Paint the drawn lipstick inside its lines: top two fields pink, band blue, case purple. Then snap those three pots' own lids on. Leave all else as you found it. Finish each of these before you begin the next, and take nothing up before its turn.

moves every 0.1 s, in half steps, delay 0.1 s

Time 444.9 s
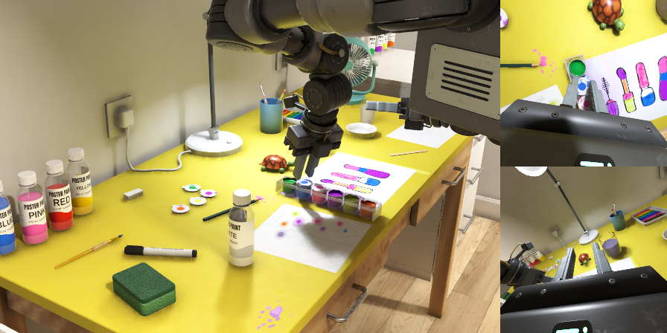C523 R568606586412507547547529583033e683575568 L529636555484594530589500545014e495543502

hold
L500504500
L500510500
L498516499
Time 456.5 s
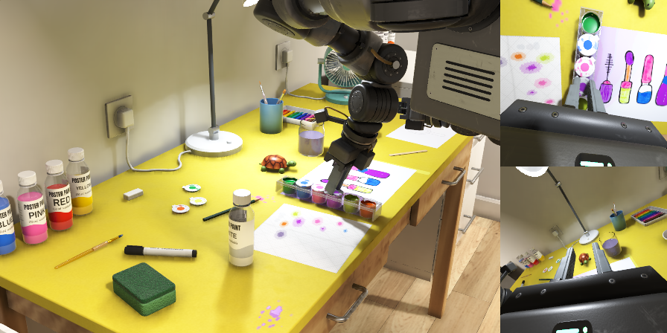C523 R568605586412507547547529583033e683575568 L544639544473594523565500576015e516538513

L498490499498500499540
L500470500498500499540
L500448500500500500540
L508430493500500500540e497444508
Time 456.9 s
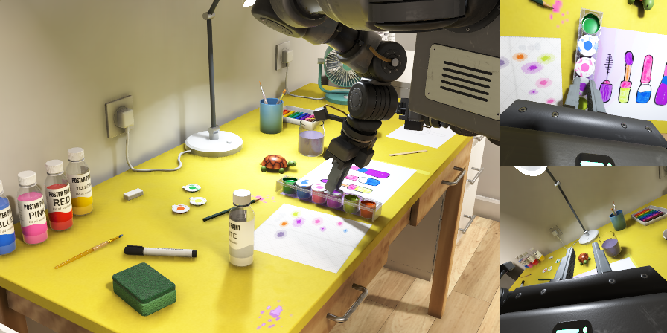C523 R568606586412507547547529583033e684575568 L544637544474594522565500576017e515536513

L516416487500500500540e506420512
L526410480500500500540e519408515
L532414472500500500540e533406513
L531428474500500500535e538414510
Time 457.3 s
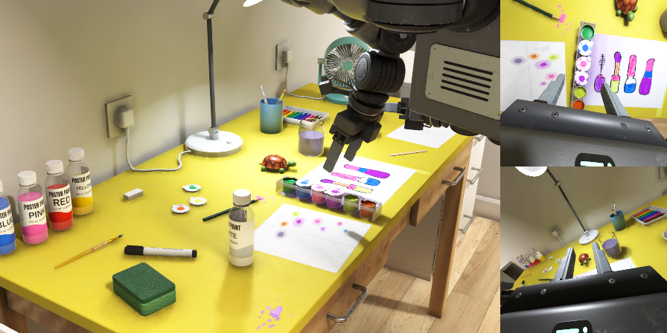C523 R568606586412507547547529583033e684575568 L546621541474594523565500576075e516522515

L523446477e529438505
L511470489e514466501
L504490495
L500500500
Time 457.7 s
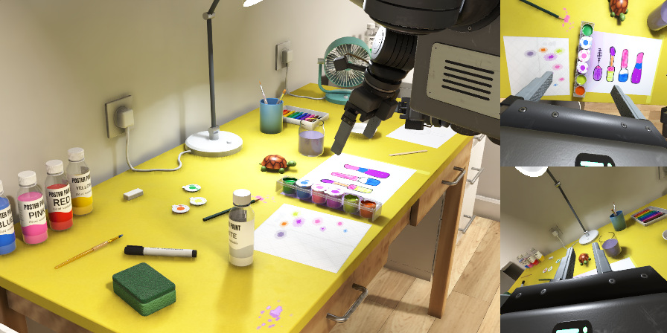C523 R568605586412507547547529583033e683574568 L551610537474594523565499576110e521509516

hold
hold
hold
hold
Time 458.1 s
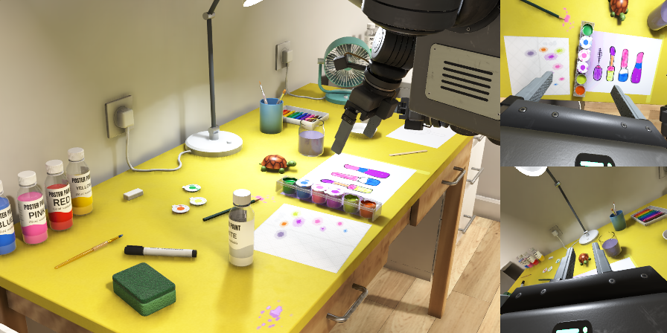C523 R568606586412507547547529583033e684575568 L551610537474594523565500576110e521509516

hold
hold
hold
hold
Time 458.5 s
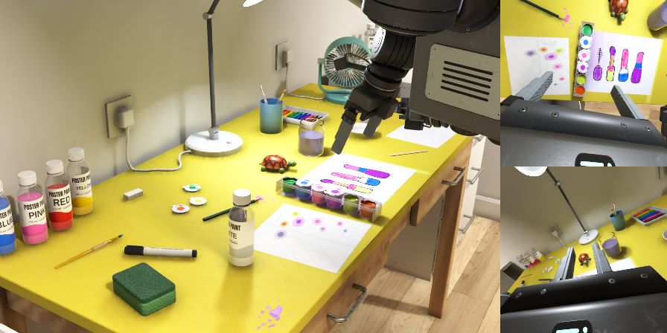C523 R568606586412507547547529583033e684575568 L551610537474594523565500576110e521509516

hold
hold
hold
hold
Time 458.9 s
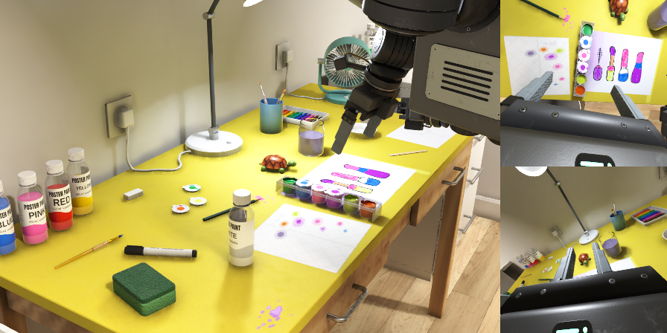C523 R568606586412507547547529583033e684575568 L551610537474594523565500576110e521509516

hold
hold
hold
hold
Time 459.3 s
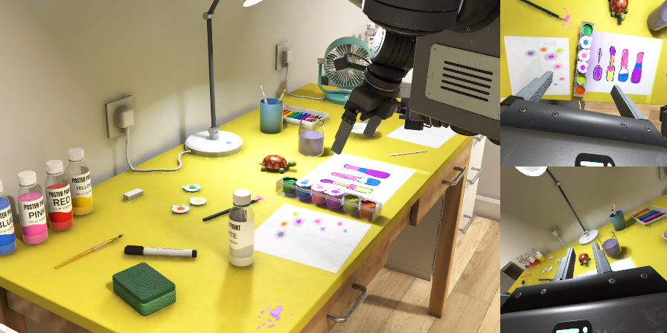C523 R568606586412507547547529583033e684575568 L551610537474594523565500576110e521509516

done
